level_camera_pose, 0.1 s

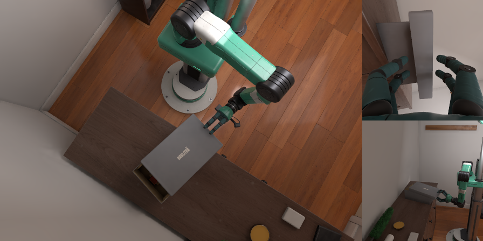R 119 1050 84, -72 -15 -67, 8 -99 13, 58, tips 18 -37 146, 18 37 146, -18 36 146, -18 -37 146. Camera 1140, 0 99 12, 100 0 0
R530762271428485433508401513058t500500500i500500500m500500500r500500500

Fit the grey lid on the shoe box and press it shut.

R535763275427488433507401510048t500505500i500495500m500495500r500505500
